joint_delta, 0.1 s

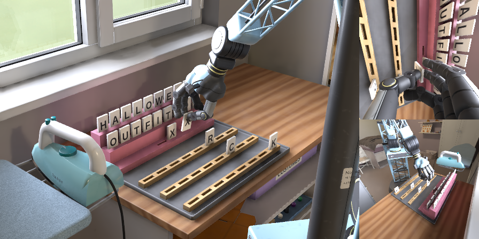R joints 6 33 22 105 7 21 -31, 783 212 135, 32 31 -89, 74 51 44, 1, tips 0 -7 174, 30 17 178, 0 17 180, -30 -21 141. Torso joints 426. Camera -621 545 823, 88 -19 -44, -20 -98 2

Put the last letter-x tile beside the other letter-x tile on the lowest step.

R468527502488499465508499t500509495i500500500m500489497r500500500
